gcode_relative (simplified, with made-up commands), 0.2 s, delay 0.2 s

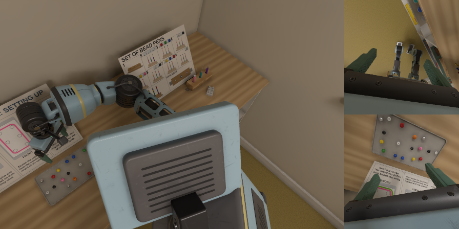R 607 -264 950, 0 0 -100, 18 98 0, 105. L 339 135 1045, 0 0 -100, 0 -100 0, 110. Base. Camera 217 66 1741, -4 -55 -83, -100 -5 8

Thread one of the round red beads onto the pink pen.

T1 G91 G1 X4.8 Y7.7 Z-11.8 A0.0 B0.1 C8.3 S85.8
